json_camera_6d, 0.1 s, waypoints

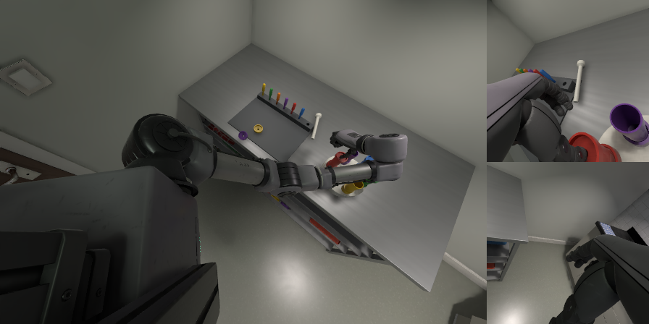R 380 517 197, 0 41 91, 99 -14 6, 96, tips 15 -12 123, 26 105 124, 5 106 125, -16 106 122, -40 102 103. L 401 -56 700, -5 42 90, 21 89 -40, 57, tips 15 -11 124, 24 -83 126, 5 -83 125, -11 -40 66, -27 -37 59. Base. Head 81 66. Camera 1617, 0 -41 -91
{"right": {"position": [0.380, 0.517, 0.197], "rotation": [-0.149, -0.904, 0.401, 0.989, -0.136, 0.060], "gripper": 0.096, "thumb": [0.015, -0.012, 0.123], "index": [0.026, 0.105, 0.124], "middle": [0.005, 0.106, 0.125], "ring": [-0.016, 0.106, 0.122], "little": [-0.040, 0.102, 0.103]}, "left": {"position": [0.401, -0.056, 0.700], "rotation": [0.976, -0.174, 0.133, 0.214, 0.889, -0.405], "gripper": 0.057, "thumb": [0.015, -0.011, 0.124], "index": [0.024, -0.083, 0.126], "middle": [0.005, -0.083, 0.125], "ring": [-0.011, -0.040, 0.066], "little": [-0.027, -0.037, 0.059]}, "base": [0.000, 0.000, 0.000], "head": [1.422, 1.153]}

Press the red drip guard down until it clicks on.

{"right": {"position": [0.379, 0.517, 0.197], "rotation": [-0.149, -0.904, 0.401, 0.989, -0.136, 0.060], "gripper": 0.096, "thumb": [0.015, -0.012, 0.123], "index": [0.026, 0.105, 0.124], "middle": [0.005, 0.106, 0.125], "ring": [-0.016, 0.106, 0.122], "little": [-0.040, 0.102, 0.103]}, "left": {"position": [0.401, -0.055, 0.702], "rotation": [0.976, -0.174, 0.133, 0.214, 0.889, -0.404], "gripper": 0.057, "thumb": [0.015, -0.011, 0.124], "index": [0.023, -0.083, 0.126], "middle": [0.005, -0.082, 0.125], "ring": [-0.012, -0.041, 0.065], "little": [-0.027, -0.037, 0.059]}, "base": [0.000, 0.001, 0.000], "head": [1.422, 1.153]}
